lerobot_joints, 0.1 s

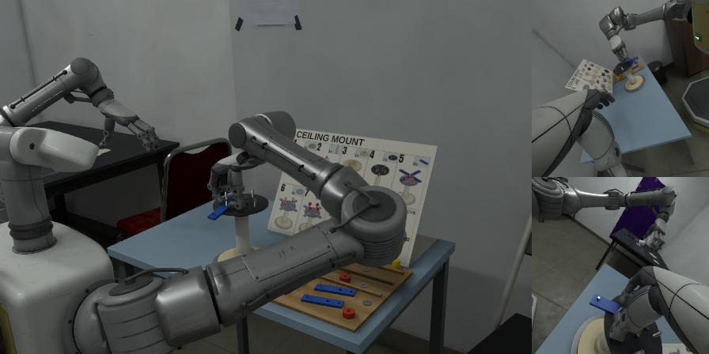R joints 91 51 -52 115 115 -63 -5, 507 34 171, -3 12 -99, -5 99 12, 6, tips 17 35 122, 19 67 124, 7 49 68, -11 46 60. L joints 81 99 -47 95 136 -91 -39, 508 449 235, 0 0 -100, -36 93 0, 104, tips 6 35 118, 25 -136 118, 7 -137 118, -12 -138 114. Torso joints 474. Base. Camera -252 -830 611, 68 66 -31, 68 -73 -5
{"right_j1.pos": 90.9, "right_j2.pos": 51.0, "right_j3.pos": -52.4, "right_j4.pos": 115.0, "right_j5.pos": 115.1, "right_j6.pos": -62.7, "right_j7.pos": -5.4, "right_grip.pos": 6, "right_thumb_x.pos": 17.2, "right_thumb_y.pos": 35.0, "right_thumb_z.pos": 121.7, "right_index_x.pos": 19.4, "right_index_y.pos": 66.5, "right_index_z.pos": 123.6, "right_middle_x.pos": 7.2, "right_middle_y.pos": 48.6, "right_middle_z.pos": 68.1, "right_ring_x.pos": -10.9, "right_ring_y.pos": 46.4, "right_ring_z.pos": 60.3, "left_j1.pos": 80.9, "left_j2.pos": 98.9, "left_j3.pos": -47.3, "left_j4.pos": 94.7, "left_j5.pos": 136.5, "left_j6.pos": -90.6, "left_j7.pos": -39.4, "left_grip.pos": 100, "left_thumb_x.pos": 6.1, "left_thumb_y.pos": 35.2, "left_thumb_z.pos": 117.5, "left_index_x.pos": 24.5, "left_index_y.pos": -136.1, "left_index_z.pos": 117.8, "left_middle_x.pos": 6.7, "left_middle_y.pos": -136.8, "left_middle_z.pos": 118.3, "left_ring_x.pos": -11.6, "left_ring_y.pos": -137.6, "left_ring_z.pos": 114.0, "t1.pos": 473.9, "forward.pos": 0.0, "left.pos": 0.0, "turn_left.pos": 0.0}

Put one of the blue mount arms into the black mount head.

{"right_j1.pos": 90.9, "right_j2.pos": 50.8, "right_j3.pos": -52.4, "right_j4.pos": 114.7, "right_j5.pos": 115.3, "right_j6.pos": -63.0, "right_j7.pos": -5.5, "right_grip.pos": 0, "right_thumb_x.pos": 19.1, "right_thumb_y.pos": 50.8, "right_thumb_z.pos": 116.3, "right_index_x.pos": 21.3, "right_index_y.pos": 52.4, "right_index_z.pos": 116.6, "right_middle_x.pos": 7.2, "right_middle_y.pos": 48.7, "right_middle_z.pos": 68.7, "right_ring_x.pos": -11.6, "right_ring_y.pos": 46.1, "right_ring_z.pos": 60.8, "left_j1.pos": 80.9, "left_j2.pos": 98.8, "left_j3.pos": -47.3, "left_j4.pos": 94.5, "left_j5.pos": 136.5, "left_j6.pos": -90.6, "left_j7.pos": -39.4, "left_grip.pos": 100, "left_thumb_x.pos": 5.8, "left_thumb_y.pos": 35.1, "left_thumb_z.pos": 117.5, "left_index_x.pos": 24.5, "left_index_y.pos": -136.1, "left_index_z.pos": 117.9, "left_middle_x.pos": 6.6, "left_middle_y.pos": -136.9, "left_middle_z.pos": 118.2, "left_ring_x.pos": -11.6, "left_ring_y.pos": -137.6, "left_ring_z.pos": 114.1, "t1.pos": 473.8, "forward.pos": 0.0, "left.pos": 0.2, "turn_left.pos": 0.0}
